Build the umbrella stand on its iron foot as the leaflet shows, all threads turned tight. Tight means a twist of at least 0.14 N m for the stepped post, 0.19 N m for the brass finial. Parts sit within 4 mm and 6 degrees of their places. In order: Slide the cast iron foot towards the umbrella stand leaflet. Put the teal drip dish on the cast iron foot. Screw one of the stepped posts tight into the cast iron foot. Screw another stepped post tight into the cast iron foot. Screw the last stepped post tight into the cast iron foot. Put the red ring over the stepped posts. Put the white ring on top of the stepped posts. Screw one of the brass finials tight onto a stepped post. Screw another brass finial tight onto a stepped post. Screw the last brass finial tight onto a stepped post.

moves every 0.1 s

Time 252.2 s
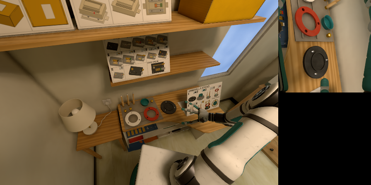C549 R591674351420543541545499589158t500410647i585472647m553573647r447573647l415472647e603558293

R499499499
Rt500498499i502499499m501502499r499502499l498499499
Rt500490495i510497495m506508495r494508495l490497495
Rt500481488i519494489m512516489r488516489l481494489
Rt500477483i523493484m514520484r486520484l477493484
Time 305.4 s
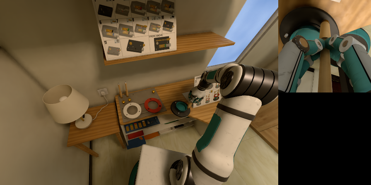C549 R612668378499600500478500402008t500489646i512496647m508510646r493510646l489497646e576548302

R500499498500479499500r500501500
R500499499500458499500t500500499i500500499m500500499l500500499
R500500499500449500500t500500499i500500499m500500499r500500499l500501499
R500500499500447500500t500498499i502500499m501502499r499502499l498501499
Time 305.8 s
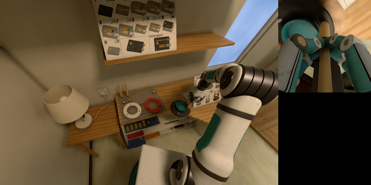C549 R613668378500600500528500404013t500486646i514495647m509512646r492512647l487495647e576548302

R500499499500447500500t500494499i507498499m504506500r496505499l493499499
R500499499500447500500t500490499i509497499m507509500r494508499l490498499
R500499499500448500500t500493500i507498500m505506501r495506500l492498500
R500499499500448500500t500496501i504499501m502502501r497503501l496498501
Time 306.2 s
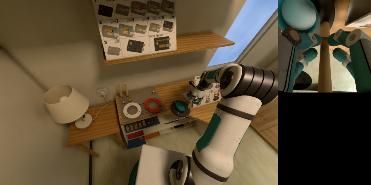C549 R612668378500600500588500453029t500477645i521493646m514519646r487518646l479494646e576548302

R500499499500447500500l499499501
R500499499500447500500t500500501
R501499499500447500500
R501499499500448500500
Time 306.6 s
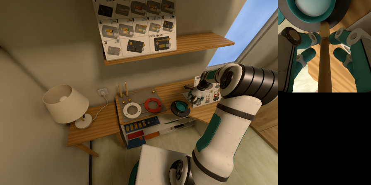C549 R613668378500600500595500531031t500477647i522493647m514519646r486519647l478493647e576548302

R500499499500448500500
R500499499500447500500
R500499499500447500500
R500500499500448500500
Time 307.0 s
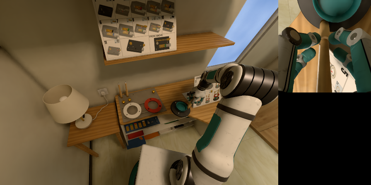C549 R613668378500600500545500589031t500477647i522493647m514518646r486519647l478493647e576548302

R500500499500448500500
R500499499500447500500
R500499499500447500500
R500499499500447500500
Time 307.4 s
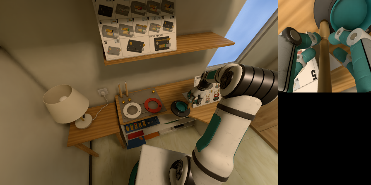C549 R613668378500600500468500595031t500477647i522493647m514518646r486519647l478493647e576548302

R500499499500448500500
R500499499500448500500
R500499499500447500500
R500499499501447500500
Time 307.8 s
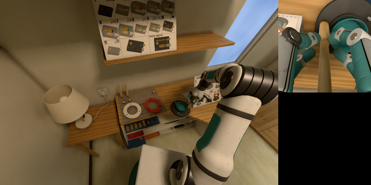C549 R612668378499600499410500543031t500477647i522493647m514518646r486519647l478493647e576548302

R500499499501448500500t500502500i499500500m499500500r501499500l501500500
R500499499500448499500t500505500i496501500m497497500r503496500l504501500
R500499499500447499500t500505500i495501500m497496500l505502500
R500499499500447500500t500506500i495502500m497496500r503496500l505502500
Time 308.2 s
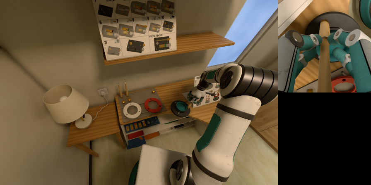C549 R612668378500600500406500466024t500481647i520494647m512517647r488516647l481494647e576548302

R501499499500448500500t500505500i495502500m497496500r503496500l505502500
R501499499500461500500t500506500i495502500m497496500r503496500l505502500
R500499499500482500500t500506500i495502500m497496500r503495500l505502500
Rt500506500i494502500m497495500r503495500l506502500
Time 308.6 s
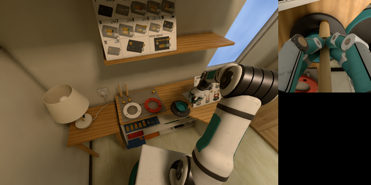C549 R613668378500600500438500422013t500487647i514496647m509512647r491512647l486496647e576548302

Rt500500499i494502499m497495499r502497499l506502499
Rt500509495i490503494m494492494r506491494l510503494
R500500498500514501500t500521486i475508481m485479481r516478481l525508481
R500500499501536500500t500530478i464512466m478470467r522469467l536512466
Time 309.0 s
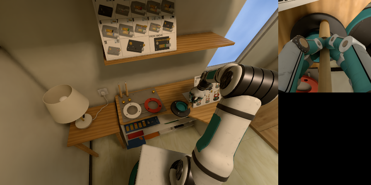C549 R613668378500600500432500427009t500488647i512496647m507510646r493510647l488496647e576548302

R500499499500549500500t500531475i462513463m477468464r523467463l538512463
R499498499500552500500t500530476i463512464r523467464
R500498499500553500500m477469465l537512464
R500498499500553500500t500530477
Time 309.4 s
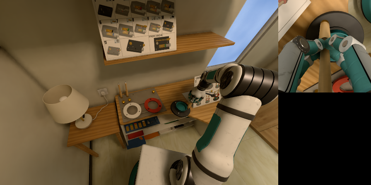C549 R613668378500600500400500494007t500489646i511496646m507510646r493510646l489497646e576548302

R499498499500552500500
R499498499500552500500
R500498499500553500500
R500498499500553500500
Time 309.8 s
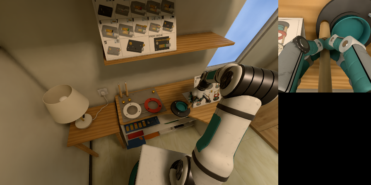C549 R613668378500600500426500567007t500489646i511496646m507510646r493510646l489497646e576548302

R500498499500553500500
R500498499500553500500
R500498499501553500500
R500498500501552500500
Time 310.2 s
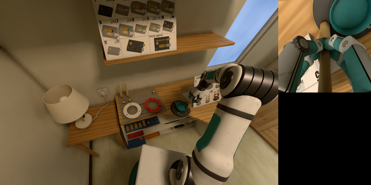C549 R613668378500600500496500600007t500489646i511496646m507510646r493510646l489497646e576548302

R500498500500552500500
R500498500500553500500
R500498499500553500500
R500498499500553500500
